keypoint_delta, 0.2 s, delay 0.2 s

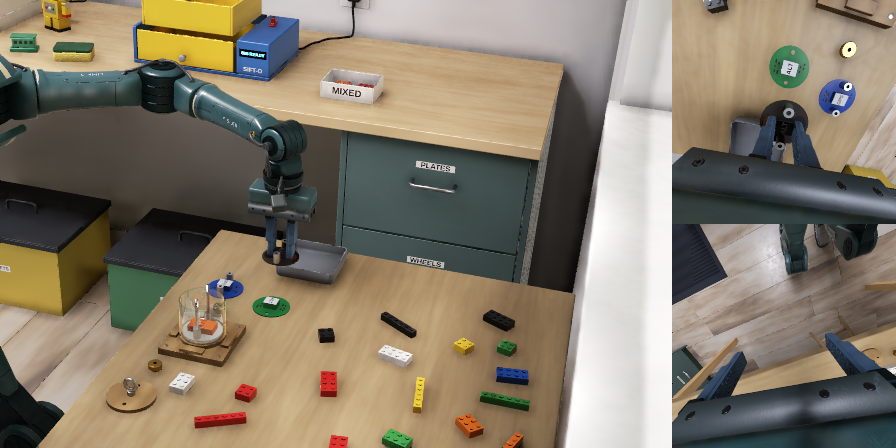R -515 781 1093, 0 100 0, 43 0 90, 110. L -55 867 1556, 0 100 1, -96 0 27, 23. Base. Camera 946, 2 46 89, 100 -5 0

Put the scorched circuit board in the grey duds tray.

R500500500 L541524564509499498494499502 B500500500
